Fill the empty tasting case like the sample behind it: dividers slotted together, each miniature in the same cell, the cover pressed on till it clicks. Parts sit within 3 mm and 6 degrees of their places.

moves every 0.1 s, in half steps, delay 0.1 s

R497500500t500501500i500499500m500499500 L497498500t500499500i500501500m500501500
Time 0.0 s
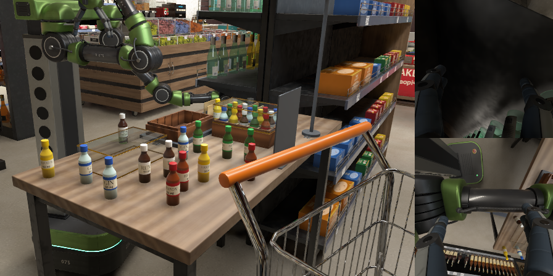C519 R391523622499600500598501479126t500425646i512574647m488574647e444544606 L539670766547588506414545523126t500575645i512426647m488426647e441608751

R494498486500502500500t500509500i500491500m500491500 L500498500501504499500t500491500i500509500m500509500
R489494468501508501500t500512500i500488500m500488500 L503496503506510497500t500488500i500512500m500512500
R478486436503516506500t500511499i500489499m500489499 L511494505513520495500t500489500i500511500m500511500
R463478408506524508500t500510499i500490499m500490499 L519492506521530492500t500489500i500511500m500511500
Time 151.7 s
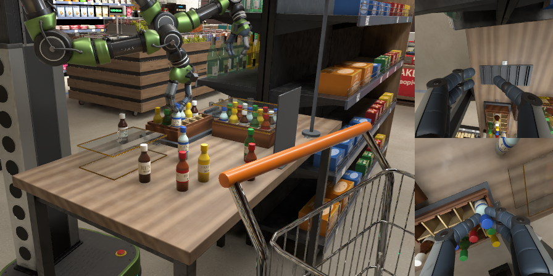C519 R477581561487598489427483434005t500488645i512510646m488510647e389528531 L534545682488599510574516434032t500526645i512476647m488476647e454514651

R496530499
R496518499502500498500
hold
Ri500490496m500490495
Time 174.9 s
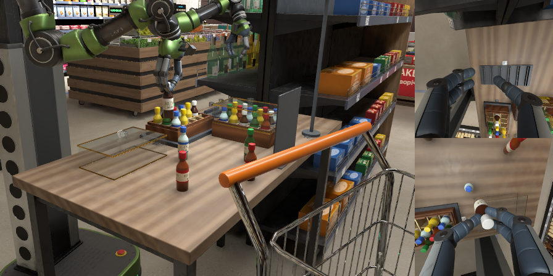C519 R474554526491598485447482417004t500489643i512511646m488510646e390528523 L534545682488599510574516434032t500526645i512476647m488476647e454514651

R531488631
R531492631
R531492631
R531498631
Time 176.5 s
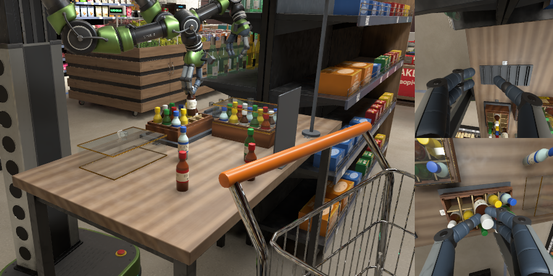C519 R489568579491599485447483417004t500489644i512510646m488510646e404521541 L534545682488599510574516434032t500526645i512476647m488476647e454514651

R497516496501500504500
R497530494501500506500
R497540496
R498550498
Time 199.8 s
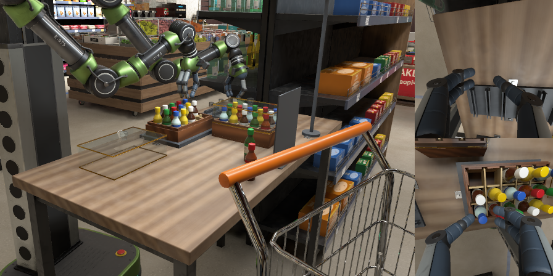C519 R486576603494599484449483416032t500475645i512524647m488525646e414557557 L534592682488599510574516434032t500526645i512476647m488476647e454561651

R567470387497480496500
R569476385497480496500
R570482383497480496500
R570486383497480494500
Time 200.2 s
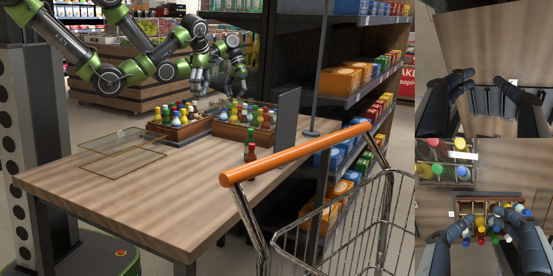C519 R498571583498598483459483410032t500475645i512524647m488524646e421555549 L534592681488599510574516434032t500526645i512476647m488476647e454561651

R570490381497480494500
R570494383499480494500
R570496381499480496500
R570500381499480496500
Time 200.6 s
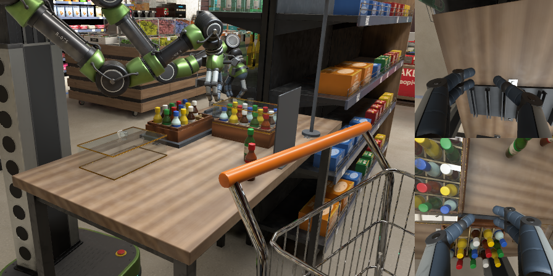C519 R512569563503598482471484406032t500475645i512524647m488524646e428551540 L534592682488599510574516434032t500526645i512476647m488476647e454561651

R570502383497480494500
R570508383497480494500
R568514383497480494500
R567524385499480494500
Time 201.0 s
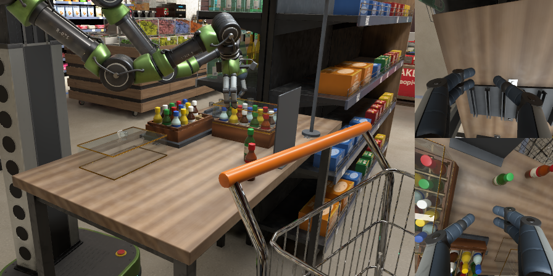C519 R525570542508598482482483403032t500475645i512524647m488524646e435545530 L534592682488599510574516434032t500526645i512476647m488476647e454561651

R562532394499482494500
R545540421499486496500
R527540450
R511528476500496498500
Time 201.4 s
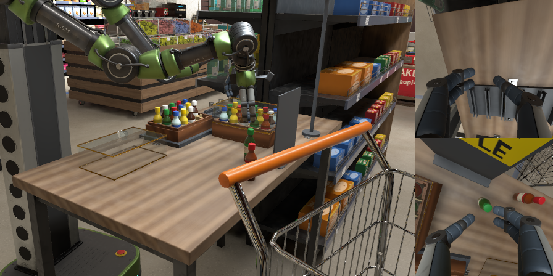C519 R535577525512598482492483402032t500475645i512524647m488524646e442537521 L534592681488599510574516434032t500526645i512476647m488476647e454561651

hold
hold
hold
hold
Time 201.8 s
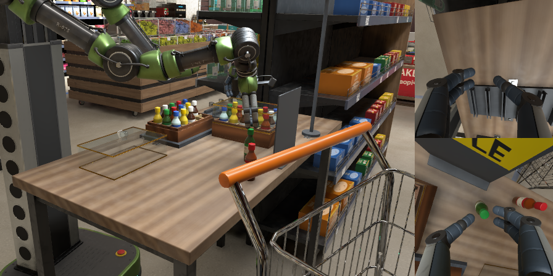C519 R536579523513598482493483402032t500475645i512524647m488524646e442536520 L534592682488599510574516434032t500526645i512476647m488476647e454561651

R496524501498500500500t500504500i500495500m500496500
R496546501
R496552501t500504500i500495500m500496500
R498536498500500498500t500504500i500495500m500496500
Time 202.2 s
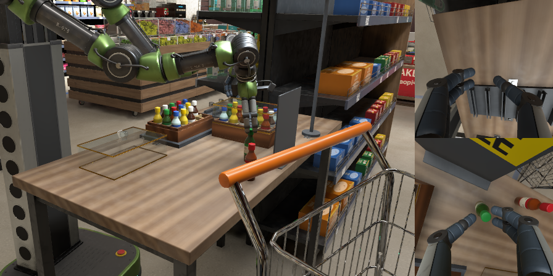C519 R536586523512598482493482402024t500479645i512520647m488521646e442537520 L534592682488599510574516434032t500526645i512476647m488476647e454561651

R498518498t500504500i500495500m500496500
R496508499t500504500i500495500m500496500
Rt500504500i500494500m500496500
Rt500504500i500494499m500496500
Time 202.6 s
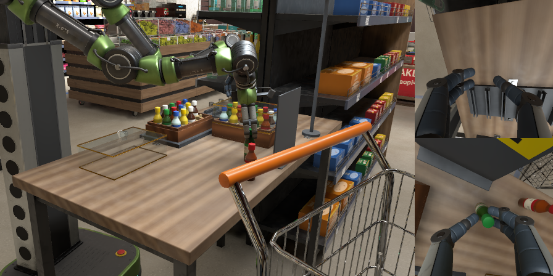C519 R536588523513597482493482402015t500483645i512515647m488517646e441538520 L534592682488599510574516434032t500526645i512476647m488476647e454561651

Rt500504500i500496499m500496500
R496494499t500504500i500497500m500496500
R496478501t500501500i500499500m500501500
R494458503t500505498i500496499m500497499
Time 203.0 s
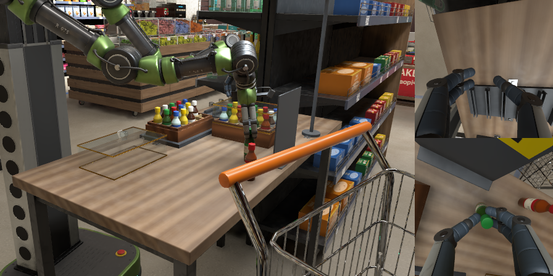C519 R536588523513597482493482402009t500486646i512511647m488513647e441538520 L534592682488599510574516434032t500526645i512476647m488476647e454561651

R488424514500502500500i500495498m500496498
R480400527500506502500t500507497i500494498m500494498
R465392549500512502500i500494498m500494498
R453402569501516504500t500507497m500493498
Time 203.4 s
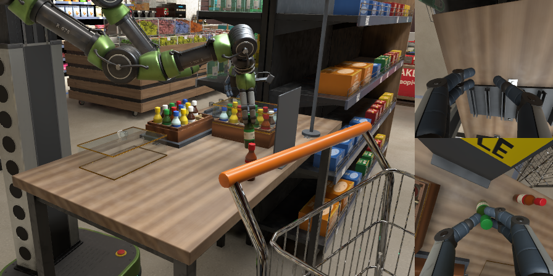C519 R534575526512597481491482402005t500488645i512509646m488513646e441538521 L534592681488599510574516434032t500526645i512476647m488476647e454561651

R439422585503520506500t500508497i500494498
R435436596503522506500t500509496m500492497
R430452603503524506500i500493497m500491497
R428462607503524506500t500510496
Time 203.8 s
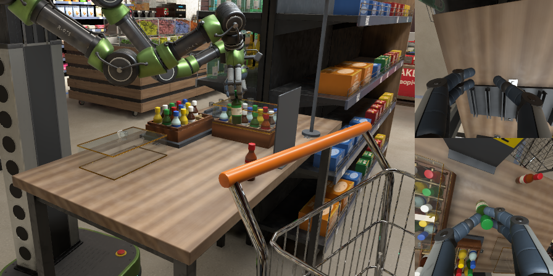C519 R525561541508598481479483404005t500488644i512508646m488513646e439541528 L534592682488599510574516434032t500526645i512476647m488476647e454561651

R426472607503526508500t500511496i500492496m500490496
R425480610503526508500t500511495m500489495
R425486610503526506500t500512495i500491496m500488495
R425490612501526506500i500490496
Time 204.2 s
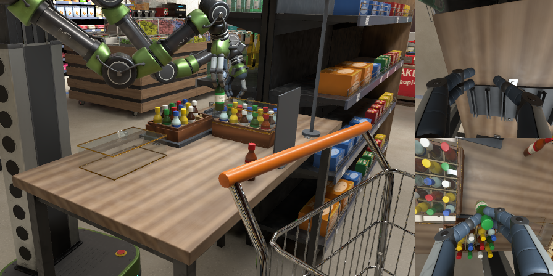C519 R512557561501598482465483408004t500489644i512508646m488512646e434545538 L534592682488599510574516434032t500526645i512476647m488476647e454561651

R425494610501526506500
R426502607503526508500i500491496
R436530592503522506500
R451556570503516504500
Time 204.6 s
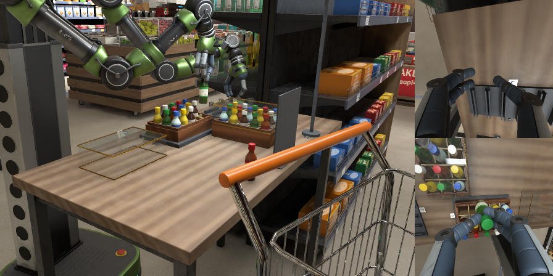C519 R499556581494598483451482415004t500489644i512508646m488512646e428548548 L534592682488599510574516434032t500526645i512476647m488476647e454561651

R471568538
R486558516
R496536503
hold
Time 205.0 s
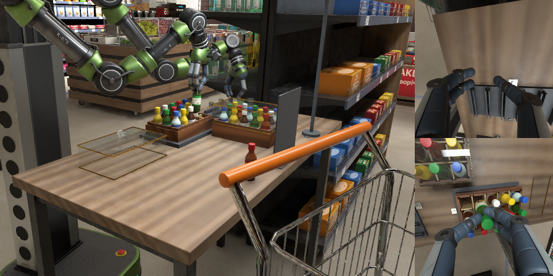C519 R494567588492598484447482417004t500489644i512508646m488512646e422553551 L534592682488599510574516434032t500526645i512476647m488476647e454561651

R498502498t500511495i500492496
hold
hold
R497506496501502496500
R497518494503502493500
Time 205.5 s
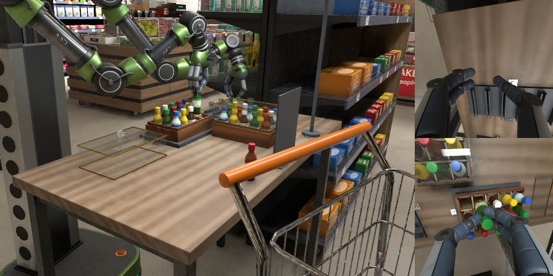C519 R494569588492598484447482417004t500489644i512508646m488512646e421554551 L534592682488599510574516434032t500526645i512476647m488476647e454561651

R497532494
R497542496
R498552498
R496560499
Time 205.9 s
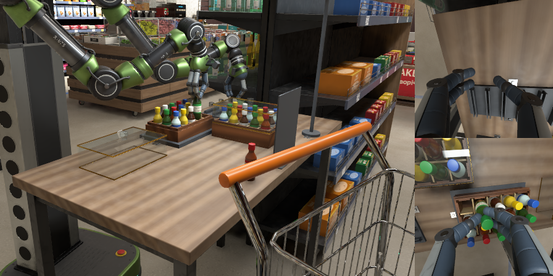C519 R494575587495599485446485417004t500489644i512508646m488512646e418557549 L534592681488599510574516434032t500526645i512476647m488476647e454561651

R496556501
R498546500t500512495m500487494
R498530498
R498516498
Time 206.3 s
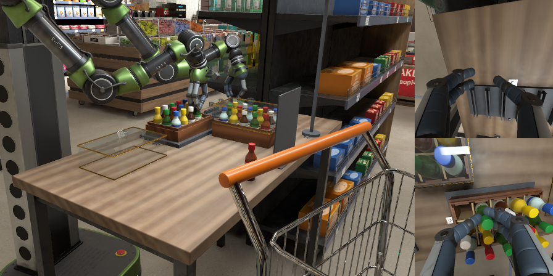C519 R494585588495599485446485417004t500489644i512508646m488512646e415560548 L534592682488599510574516434032t500526645i512476647m488476647e454561651

R498506498
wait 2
R496502499t500509497i500494498m500490496
R496504499t500503499i500498499m500497499
Rt500499500i500501500m500501500
Rt500498500i500502500m500502500
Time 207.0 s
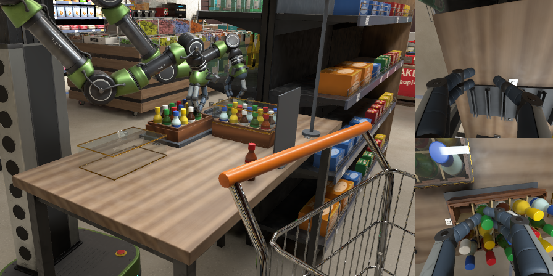C519 R494586587495599485446485417005t500488644i512508646m488513646e414560547 L534592682488599510574516434032t500526645i512476647m488476647e454561651

R498502498t500496500i500503500m500503500
R498496498t500495500i500504500m500504500
R496476499t500487501i500515500m500511500
R496458499t500489501i500513500
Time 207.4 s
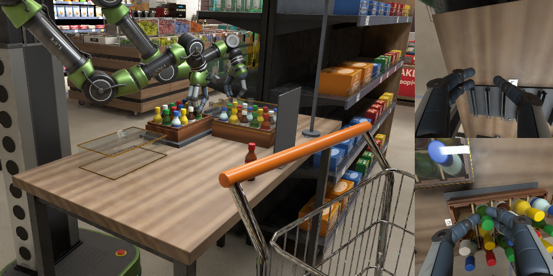C519 R494586587495599485446485417013t500484644i512512646m488517646e414561547 L534593682488599510574516434032t500526645i512476647m488476647e454561651

R499450494500502498500t500494500m500507500
R505450481500504500500t500498500m500502500
R517456451500512500500
R531460419500518502500m500499500
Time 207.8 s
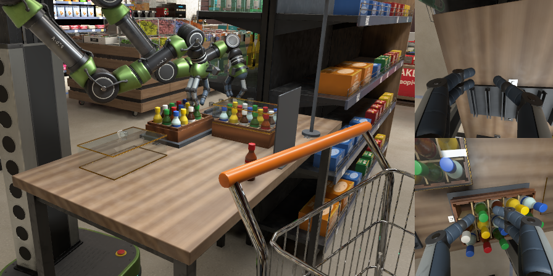C519 R495578586495599485445485418032t500475645i512524646m488525647e416559548 L534592682488599510574516434032t500526645i512476647m488476647e454561651

R539468393500524502500
R544474383500526502500
R546484380500526500500
R546488380500526500500
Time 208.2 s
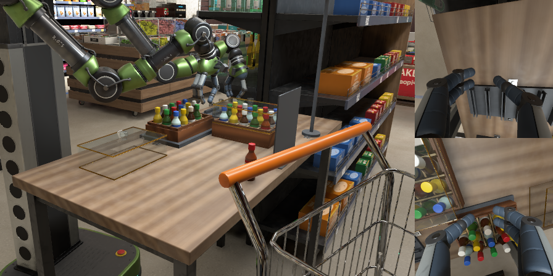C519 R502573568492599487434485427032t500475645i512524646m488524646e421557542 L534592681488599510574516434032t500526645i512476647m488476647e454561651

R548492380500528500500
R547494378500528500500
R547496376500528502500
R545498378500526500500
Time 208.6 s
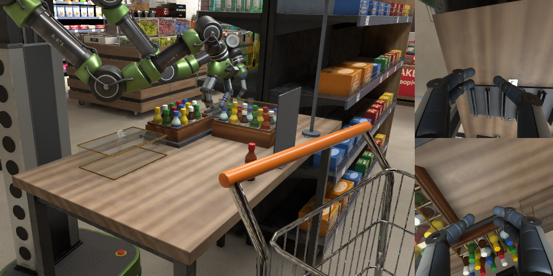C519 R511572546489599489422485439032t500475645i512524646m488524646e426554533 L534592682488599510574516434032t500526645i512476647m488476647e454561651

R545500378500526500500
R546502380500526500500
R545502378500528500500
R545504378500528500500
